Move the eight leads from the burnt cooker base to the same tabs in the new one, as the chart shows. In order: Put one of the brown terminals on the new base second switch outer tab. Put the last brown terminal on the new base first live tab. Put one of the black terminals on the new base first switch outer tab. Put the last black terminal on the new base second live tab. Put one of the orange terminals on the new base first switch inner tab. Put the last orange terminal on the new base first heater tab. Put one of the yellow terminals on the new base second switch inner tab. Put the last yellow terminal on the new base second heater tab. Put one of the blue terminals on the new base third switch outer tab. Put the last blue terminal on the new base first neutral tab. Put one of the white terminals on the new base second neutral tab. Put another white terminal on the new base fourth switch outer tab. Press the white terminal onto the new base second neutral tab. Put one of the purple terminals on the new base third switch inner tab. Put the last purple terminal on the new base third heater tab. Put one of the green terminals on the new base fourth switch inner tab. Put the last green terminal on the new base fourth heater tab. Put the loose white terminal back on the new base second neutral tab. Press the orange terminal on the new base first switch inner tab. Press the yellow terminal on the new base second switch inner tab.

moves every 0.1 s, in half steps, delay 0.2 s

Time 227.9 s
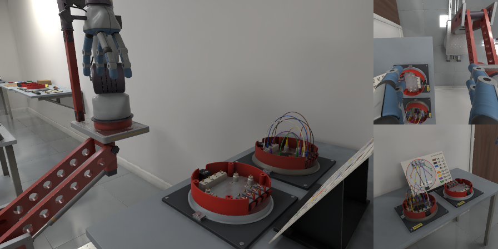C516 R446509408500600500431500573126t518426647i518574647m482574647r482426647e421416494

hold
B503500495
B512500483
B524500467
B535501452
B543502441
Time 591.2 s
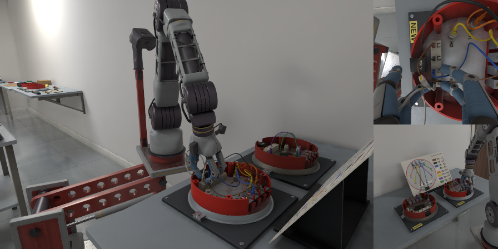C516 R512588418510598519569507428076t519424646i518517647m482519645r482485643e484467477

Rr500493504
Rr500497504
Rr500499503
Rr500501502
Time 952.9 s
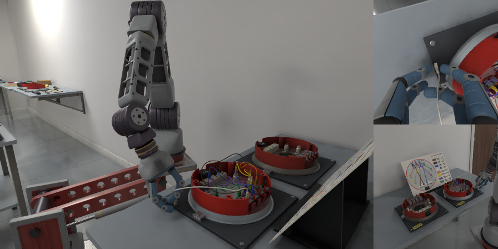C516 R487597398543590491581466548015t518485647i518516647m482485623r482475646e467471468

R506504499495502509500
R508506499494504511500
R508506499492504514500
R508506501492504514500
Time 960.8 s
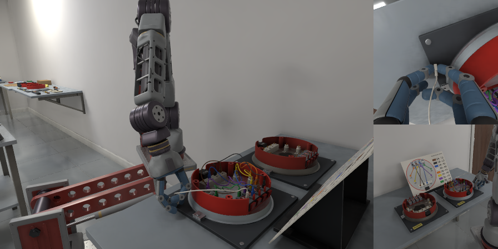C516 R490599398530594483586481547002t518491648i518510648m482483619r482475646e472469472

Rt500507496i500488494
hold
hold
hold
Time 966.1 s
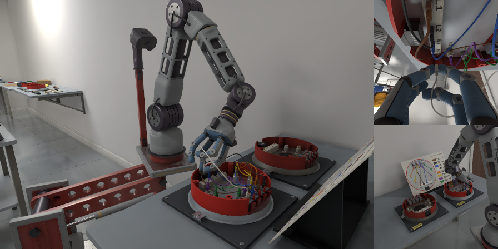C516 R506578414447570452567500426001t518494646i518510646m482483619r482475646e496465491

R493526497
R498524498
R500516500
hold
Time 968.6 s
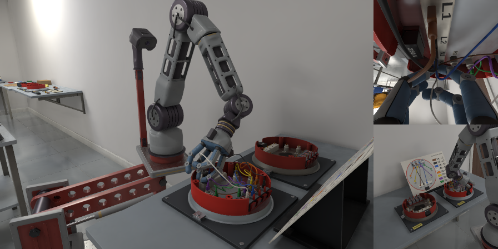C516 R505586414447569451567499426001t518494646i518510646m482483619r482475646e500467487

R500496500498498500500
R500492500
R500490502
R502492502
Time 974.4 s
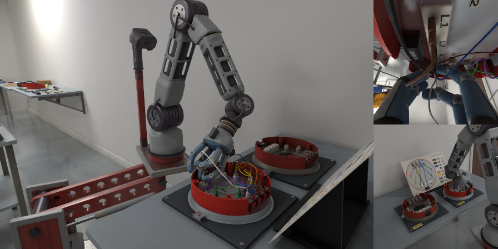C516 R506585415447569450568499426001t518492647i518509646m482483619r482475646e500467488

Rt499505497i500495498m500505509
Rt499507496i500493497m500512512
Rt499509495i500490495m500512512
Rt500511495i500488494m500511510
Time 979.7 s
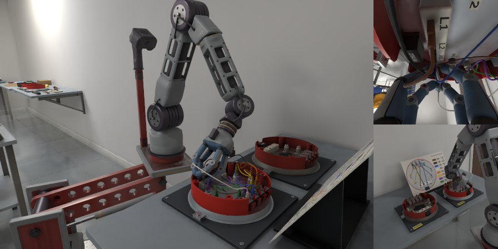C516 R507586415447569450568499426011t518489646i518516648m482504646r482495646e501467487

Ri500480492
Ri500480491
hold
hold
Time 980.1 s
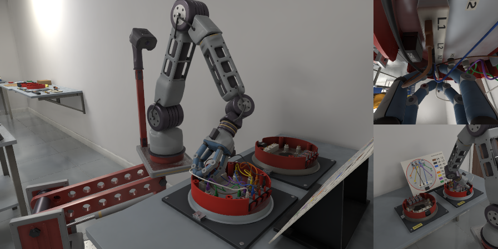C516 R507586415447569450568498426009t518489646i518514649m482504646r482495646e501467487

hold
hold
Ri500482491
Ri500482492
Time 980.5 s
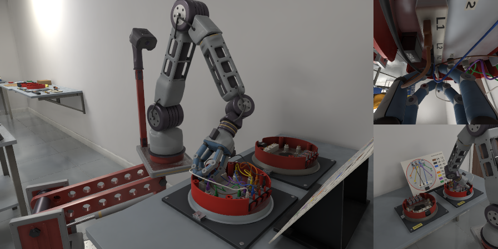C516 R507586414447569450568498426009t518489646i518514648m482504646r482495646e501467487

hold
hold
R496500503i500483492
R498498500
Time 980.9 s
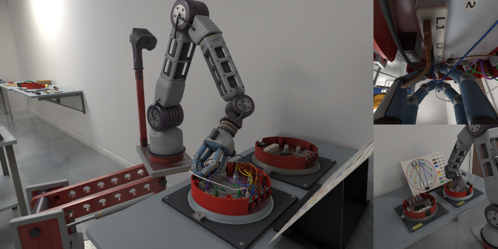C516 R507586414447569450568498426009t518489646i518514648m482504646r482495646e501467487

R500498500
R500496500
R502494500i500502500
Rt501500501i500508503
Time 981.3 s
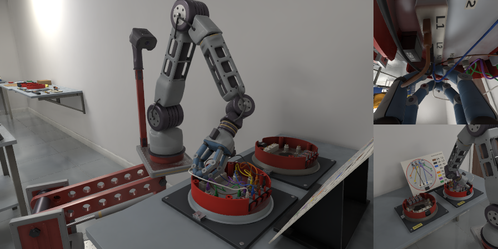C516 R507586414447569450568499426000t518488646i518501643m482504646r482495646e501467487

R500496500i500509504
R500496500i500507503
R500496502t500499500
hold
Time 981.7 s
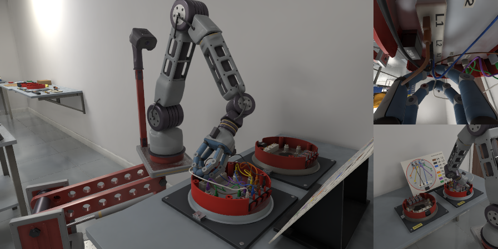C516 R507585414447569450568499426005t519488647i518509646m482504646r482495646e500467488

R500500500i500501500
Ri500501500
hold
hold
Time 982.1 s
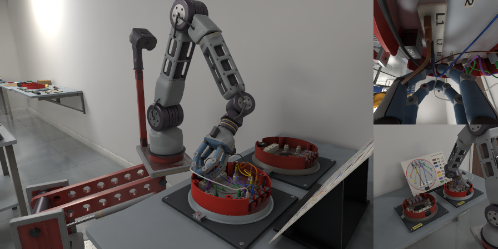C516 R507584415447569450568499426008t518487647i518511646m482504646r482495646e500467488

Rt500497500i500504500
hold
hold
hold
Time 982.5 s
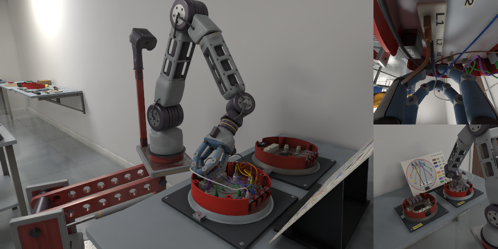C516 R507585414447569450568499426013t518485647i518513646m482504646r482495646e500467488

hold
hold
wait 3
R500498502499492494500
R498496502498482488500
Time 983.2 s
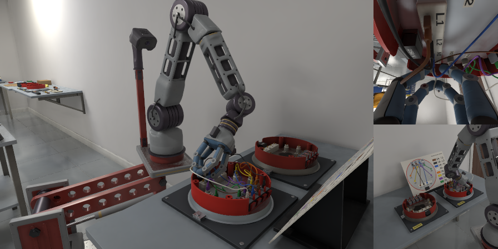C516 R507585415447569450568499426015t518484647i518515646m482504646r482495646e500467488

R496492503499476484500
R496492503499472480500
R497492505497470480500
R497494505497470480500
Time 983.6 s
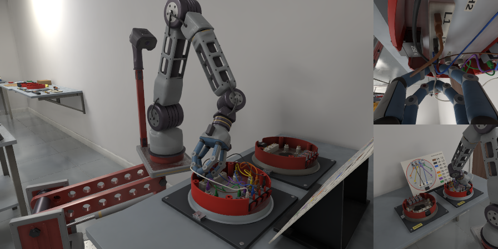C516 R507583415464573442578490439015t518484647i518515646m482504646r482495646e492463495

R496494503499474482500
R496494503500480486500
R498498502499488492500
hold
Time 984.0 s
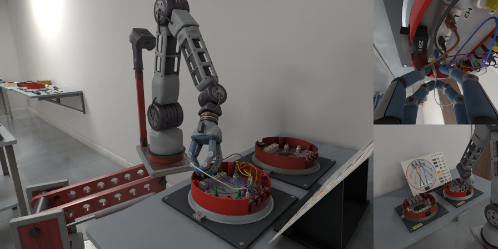C516 R507582415486575436587478455015t518484647i518515646m482504646r482495646e483460503

hold
hold
Rt500508500i500493500
hold
hold
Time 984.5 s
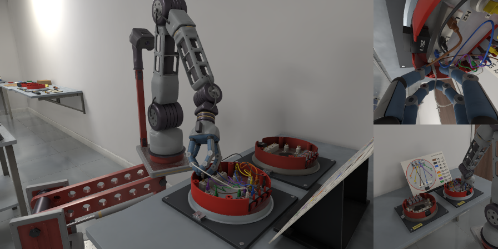C516 R507582415488575435587477457015t518484647i518515646m482504646r482495646e482460504

hold
hold
hold
hold
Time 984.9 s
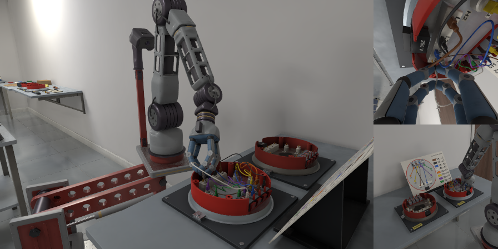C516 R507582415488575435587477457001t518491647i518508646m482504646r482495646e482460504

hold
hold
Rt500492500i500508500
hold
hold
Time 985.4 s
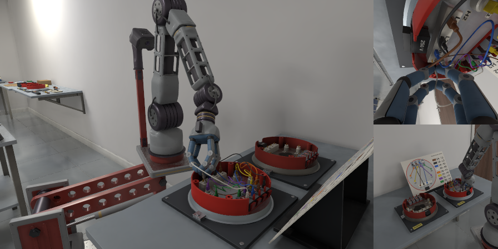C516 R507582415488575435587477457003t518490647i518509646m482504646r482495646e482460504

hold
hold
hold
hold
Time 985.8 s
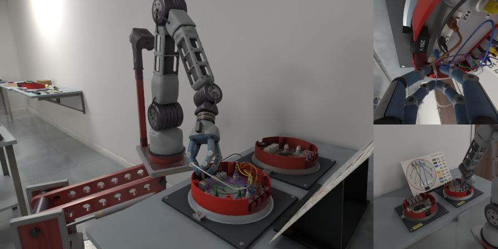C516 R507582415488575435587477457016t518484647i518516646m482504646r482495646e482460504

hold
hold
R500500500499502506500
R500502500496506513500
R502504498493510519500
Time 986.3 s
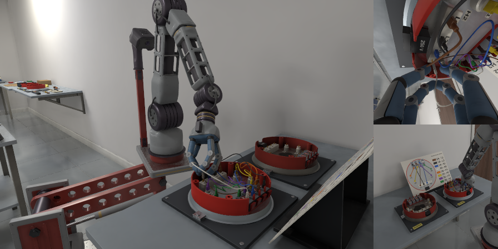C516 R507582415487575435587477456016t518484647i518516646m482504646r482495646e482460503

R502504498494510521500
R502502498494510521500
R500500500495508517500
R500502500497504509500
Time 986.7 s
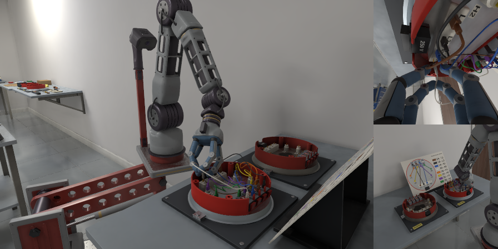C516 R507582415473569433587488451016t518484647i518516646m482504646r482495646e490462498

R500500500498502502500
R500500500
hold
hold
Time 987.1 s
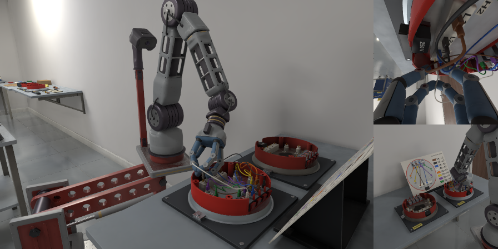C516 R507583415466566433586492449016t518484647i518516646m482504646r482495646e492463496

hold
R500502500497504505500
R502502498493506507500
R502504498491508508500
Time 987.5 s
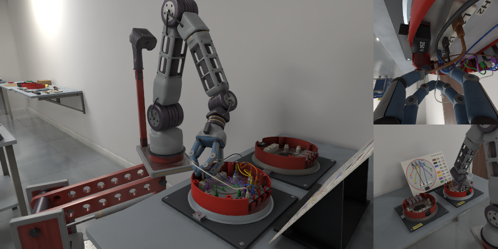C516 R507582415466566433585492449016t518484647i518516646m482504646r482495646e493463495

R500502498491508508500
hold
hold
R500500500498500500500
